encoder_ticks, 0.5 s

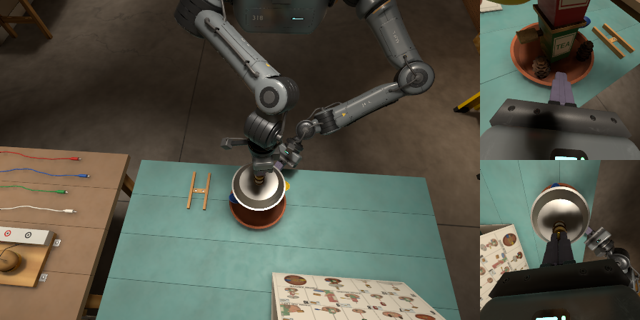R joints 112 -3 -123 55 -74 37 48, 608 -38 276, 0 0 -100, -99 -16 0, 5. L joints 61 37 -108 103 8 -35 -106, 517 10 48, 65 -52 -56, -62 -78 0, 0. Torso joints 437. Base. Camera 967 -48 995, -47 -6 -88, -8 100 -3
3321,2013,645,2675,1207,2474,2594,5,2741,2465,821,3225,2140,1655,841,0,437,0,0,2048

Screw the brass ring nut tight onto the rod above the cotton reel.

3318,2015,644,2678,1212,2470,2728,37,2737,2460,818,3215,2131,1655,846,0,438,0,0,2048
